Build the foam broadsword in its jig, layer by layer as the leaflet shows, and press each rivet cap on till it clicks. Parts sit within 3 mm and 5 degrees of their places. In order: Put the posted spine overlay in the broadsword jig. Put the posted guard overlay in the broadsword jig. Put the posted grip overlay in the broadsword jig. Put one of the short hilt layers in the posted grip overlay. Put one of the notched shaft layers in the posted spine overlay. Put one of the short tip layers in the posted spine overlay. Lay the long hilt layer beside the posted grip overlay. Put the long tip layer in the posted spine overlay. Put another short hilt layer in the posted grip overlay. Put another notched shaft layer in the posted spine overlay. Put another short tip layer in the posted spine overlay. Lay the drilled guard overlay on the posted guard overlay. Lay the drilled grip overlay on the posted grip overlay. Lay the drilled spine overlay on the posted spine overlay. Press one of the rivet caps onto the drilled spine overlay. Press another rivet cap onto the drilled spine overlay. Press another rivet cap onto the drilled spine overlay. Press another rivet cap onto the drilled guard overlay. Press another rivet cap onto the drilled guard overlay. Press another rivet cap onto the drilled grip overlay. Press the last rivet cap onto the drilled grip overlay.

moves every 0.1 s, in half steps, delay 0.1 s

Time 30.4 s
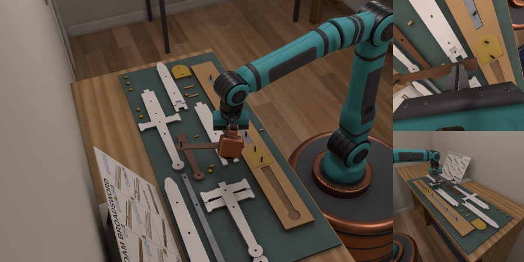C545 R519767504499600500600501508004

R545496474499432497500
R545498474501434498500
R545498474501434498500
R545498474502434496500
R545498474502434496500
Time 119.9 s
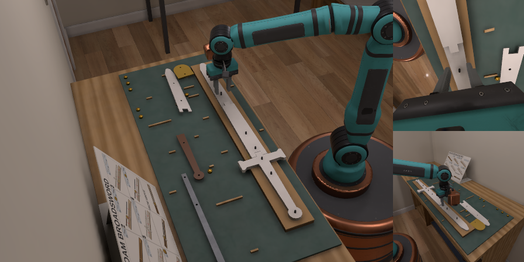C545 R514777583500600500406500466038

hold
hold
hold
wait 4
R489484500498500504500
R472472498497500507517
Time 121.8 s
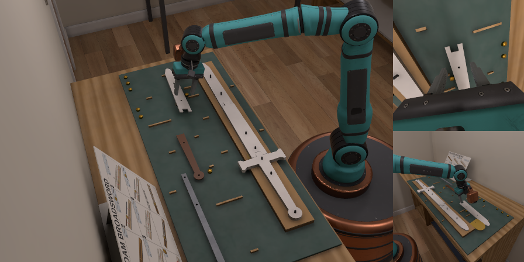C545 R476776580477597491407475471055

R500508500
hold
hold
hold
R506522501501498498500
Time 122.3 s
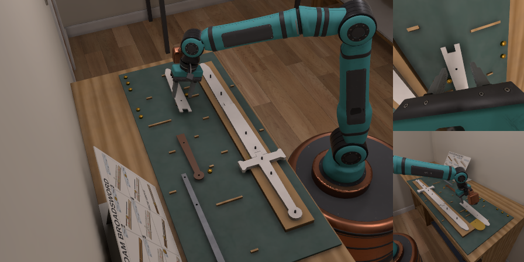C545 R474778580475596491408473472055

R509544500
R504552500
R499542497501502498500
R499528497
R499516497
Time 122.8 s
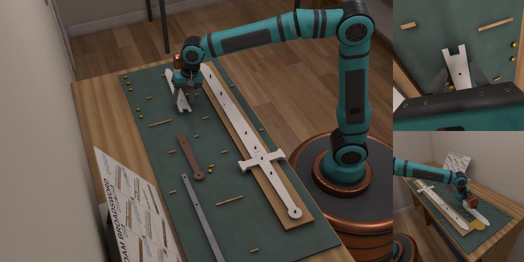C545 R475787580476597491407475471055

R500506500
hold
hold
R501498498
hold
R501498498500500500483
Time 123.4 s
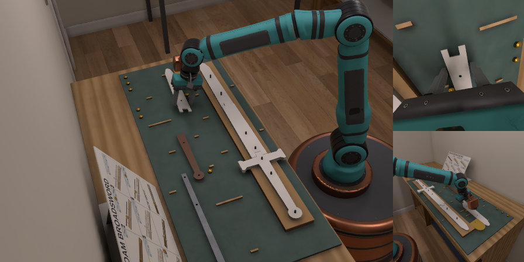C545 R474788580477597492407475472055

hold
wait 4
R496494498
R493492497
R489488495
R491482496
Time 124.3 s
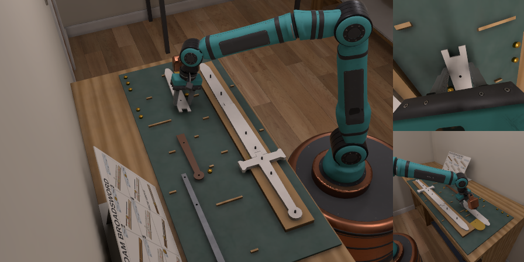C545 R473788580477597492407475472047

R495468498
R501454498
R515432500501498498500
R534418502502498495500
R571430504503498488500
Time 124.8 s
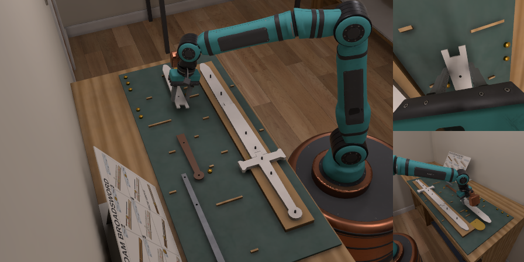C545 R472781580477597492407475472047

R602452507506496483500
R626476507506496481500
R635490508509496480500
R636502509509496480500
R629510510507496479500
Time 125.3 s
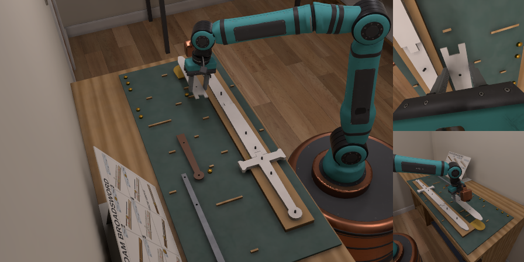C545 R490771581486599494406485469047

R606520508506496483500
R576528506504496486500
R545528503504498491500
R522524501
R509516500
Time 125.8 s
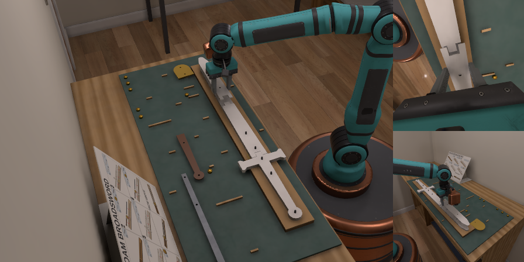C545 R514775583499600499406498466047

R503510499
hold
hold
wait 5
R500498504502500501500
R499498506504500502500
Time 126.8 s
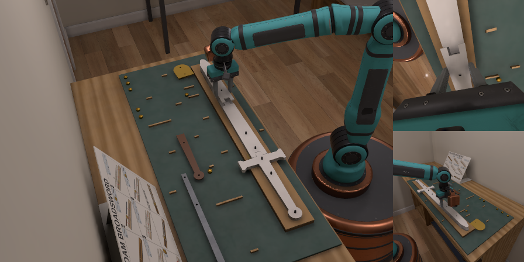C545 R515778583500600500406500466047

R499498506
hold
hold
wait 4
R502502501
R502506501
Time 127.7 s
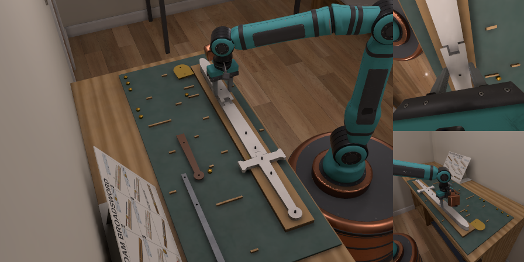C545 R514778584499600501406500466047

R502508501
R503510499
R503510499
R503510499
R503506499
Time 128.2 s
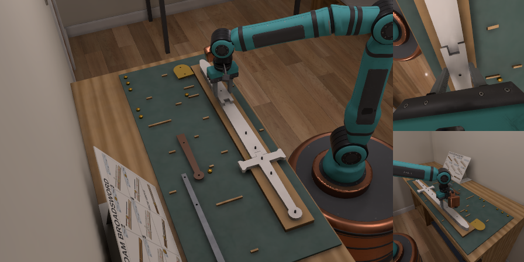C545 R514780584499600501406500466047

hold
hold
hold
R502504501
R502508501
R502510501
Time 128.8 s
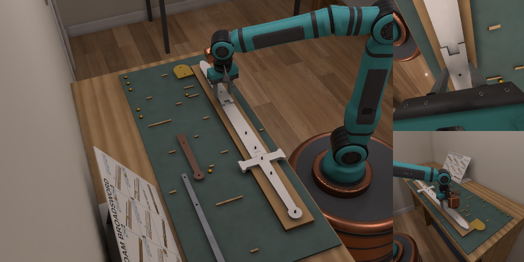C545 R514781584499600501406500466047

R501508498
R501506498
R501504498
R502502501
hold
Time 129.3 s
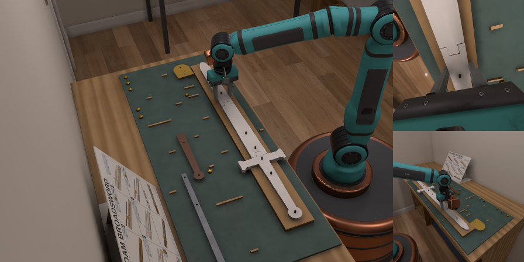C545 R514784584499600502406500466047

hold
R503500499500500500514
hold
hold
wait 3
R502478501
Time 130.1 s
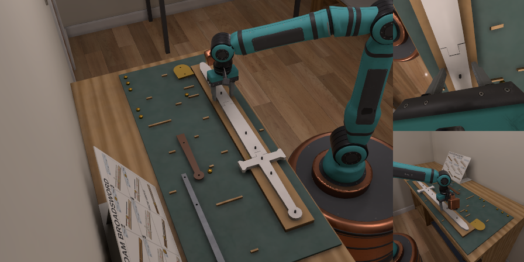C545 R514784584499600502406500466061

R498460504500496500539
R483442523500472500500
R463440547498446499500
R440454574498426499500
R427470592498418499500
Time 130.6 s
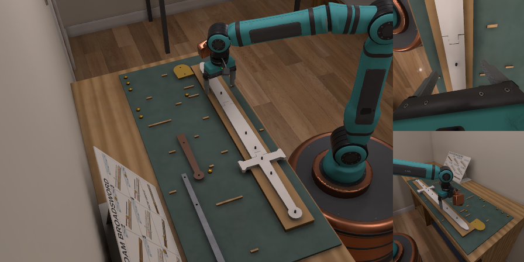C545 R510775589499600501414500448100

R420486600500414500500
R418494603500412500500
R418498603500412500500
R418498603500412500500
R418498603502412501500
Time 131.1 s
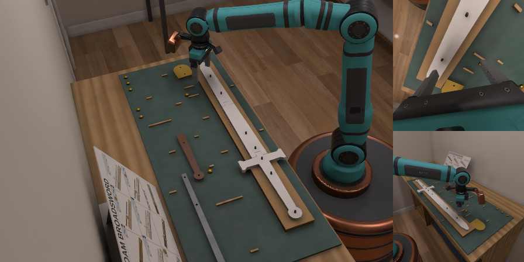C545 R492773610500600499464499407100

R419502602502412501500
R424510595502416501500
R433518586500424500500
R451524564500440500500
R469528539500458500500
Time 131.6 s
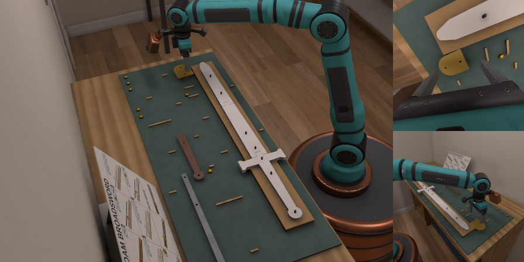C545 R475775631500600500526500403100

R488524517502476501500
R498518505
hold
hold
hold
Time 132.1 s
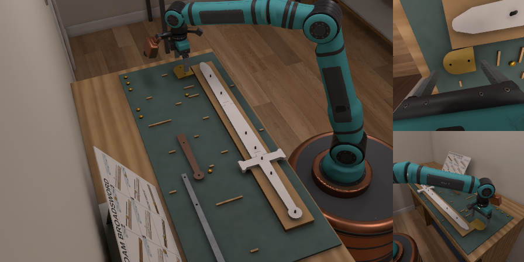C545 R472780635500600500540500408100

hold
R502516496
R503532497499498502500
R503542499
R503536499
R503526499500500500500
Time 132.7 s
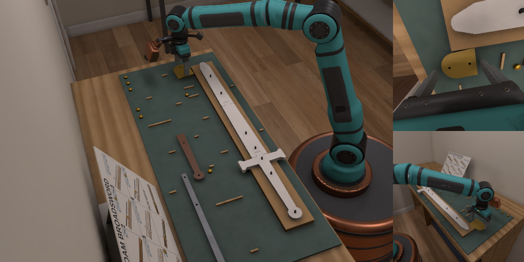C545 R472785635500600500540500409100

R501516498
hold
hold
hold
R503496497500500500476
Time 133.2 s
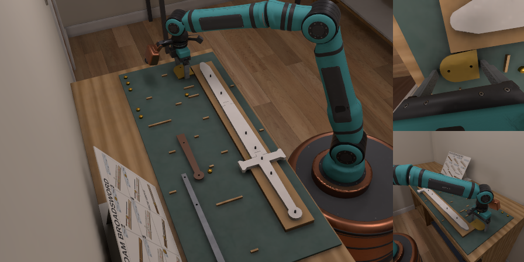C545 R472789635500600500540500408100

hold
hold
hold
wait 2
R503480499
R503458497
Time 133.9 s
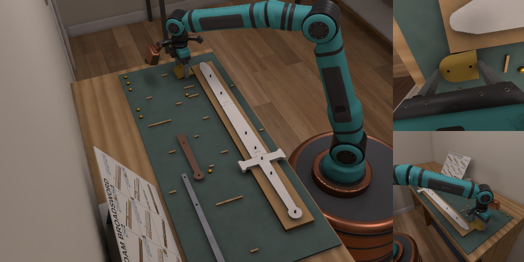C545 R472788635500600500540500408086

R507430490
R515414476
R531422446
R548442414500502500500
R560468391
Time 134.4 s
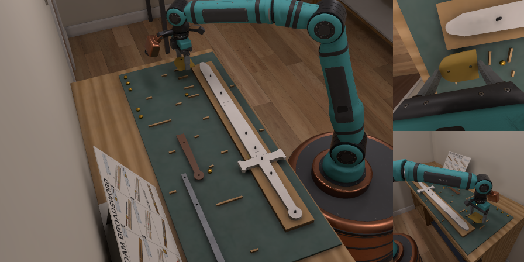C545 R475774629500600500540500408086

R564484384
R564494382
R564496382498502499500
R564496382
R566496383500502500500
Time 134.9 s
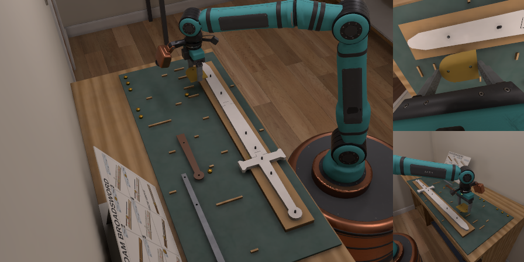C545 R489772605500600500539500408086

R566498383500502500500
R565498380
R564498382498502499500
R564496382
R564498382498502499500
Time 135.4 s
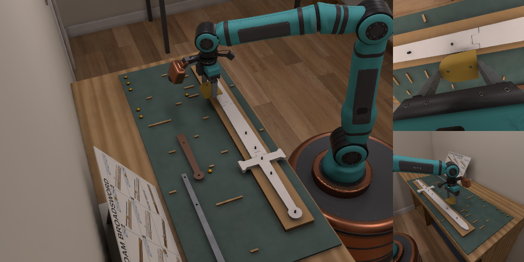C545 R503772579500600501538501407086

R564496382
R564498382497502501500
R564498382
R564498382
R564498382498502499500
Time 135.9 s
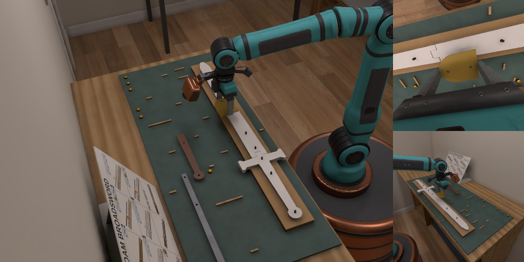C545 R517772554500600500537500407086

R564496384
R564496384
R564498382498502499500
R564498382
R564502384498502499500
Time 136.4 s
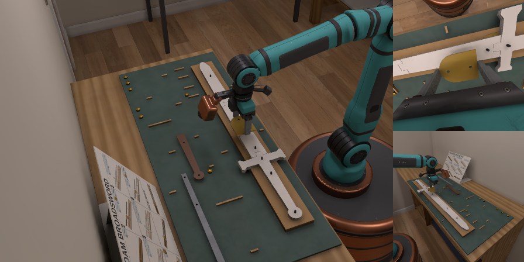C545 R531772528500600501536501407086

R560508391498502499500
R549516410
R537524433
R522524462
R511522481
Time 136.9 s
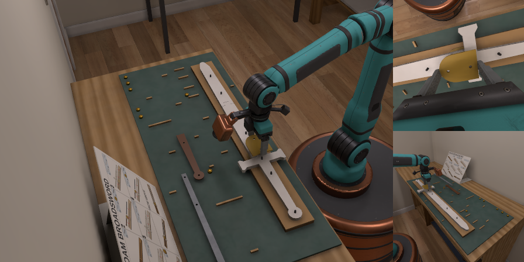C545 R542775509500600500535500406086

R505514494
R501510498
hold
hold
hold
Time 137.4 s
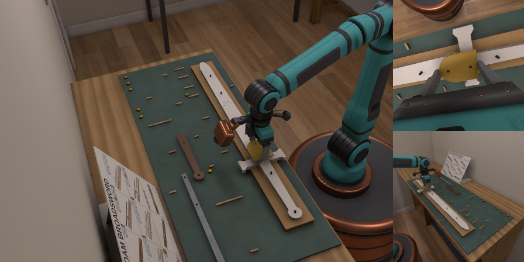C545 R542778507500600500535500406086

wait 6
R503498503
hold
hold
R501498503
hold
hold
R502502501500502500500
R502506501
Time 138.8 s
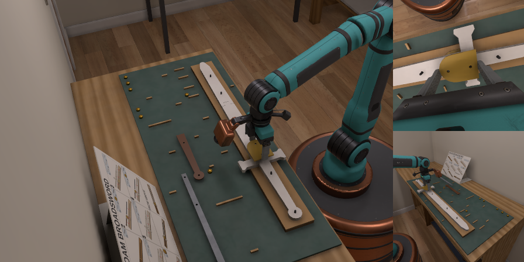C545 R542778507500600500535500406086

R502510501
R502510501500498500500
R502510501
R502510501
R502510501
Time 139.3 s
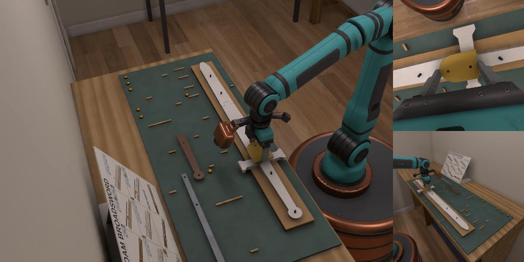C545 R542781507501600500535500406086

R502510501
R502508501
hold
hold
hold
